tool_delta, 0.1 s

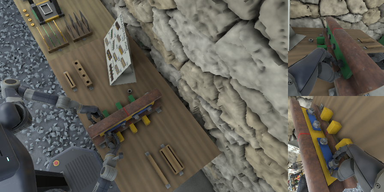R -131 1201 258, -48 9 87, 62 74 26, 36, tips 15 21 124, 24 72 126, 6 72 125, -10 41 66, -21 39 60. L -204 1197 342, 40 71 -58, -83 0 -56, 9, tips 15 -30 124, 15 -64 125, 6 -43 74, -10 -40 66, -21 -39 60. Base. Camera 1286, 6 91 40, 100 -7 0

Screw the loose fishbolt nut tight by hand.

R500500499500500501494t500504500i500494500m500495500r500500500l500500500 L501501501500500500501t500500501i500501500m500500500r500500500l500501499 B500500500
